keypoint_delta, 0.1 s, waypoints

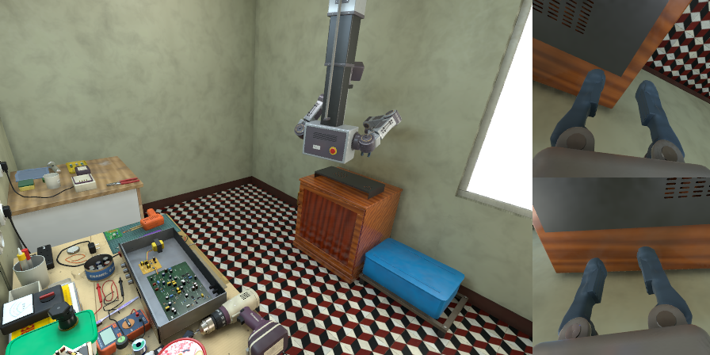R 762 569 1920, 0 100 0, -79 0 61, 32. L 553 569 2076, 0 100 0, -80 0 60, 32. Base. Camera 758, 2 38 93, 100 -4 0

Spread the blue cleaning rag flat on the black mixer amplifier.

R500500501500500498500500498 L500500501499501499499501499 B501513515
